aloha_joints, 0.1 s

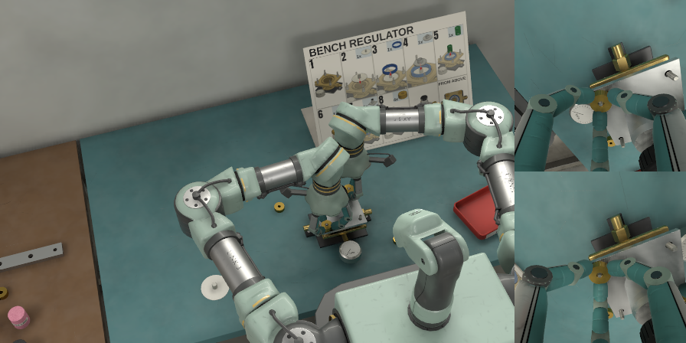R joints 93 17 -94 88 -121 105 91, 521 -41 82, 0 0 -100, -60 80 0, 18, tips 0 -18 144, 14 9 145, -14 9 145. L joints 90 20 -89 108 -126 111 58, 439 41 84, 0 0 -100, 99 11 0, 19, tips 0 18 145, 15 -7 144, -15 -9 145. Torso joints 295. Base. Camera -473 340 1523, 61 -10 -79, -26 -96 -7
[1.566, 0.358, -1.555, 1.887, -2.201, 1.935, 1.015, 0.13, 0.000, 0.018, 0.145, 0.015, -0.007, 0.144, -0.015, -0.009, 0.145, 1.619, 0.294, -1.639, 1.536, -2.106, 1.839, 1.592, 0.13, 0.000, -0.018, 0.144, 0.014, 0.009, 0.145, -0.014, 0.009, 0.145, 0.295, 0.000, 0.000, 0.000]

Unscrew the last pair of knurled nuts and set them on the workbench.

[1.496, 0.353, -1.462, 1.883, -2.306, 2.057, 1.599, 0.03, 0.000, 0.011, 0.142, 0.005, -0.003, 0.139, -0.005, -0.003, 0.140, 1.666, 0.289, -1.711, 1.534, -2.024, 1.764, 0.959, 0.02, 0.000, -0.009, 0.140, 0.001, 0.001, 0.137, 0.000, 0.000, 0.137, 0.295, 0.000, 0.000, 0.000]
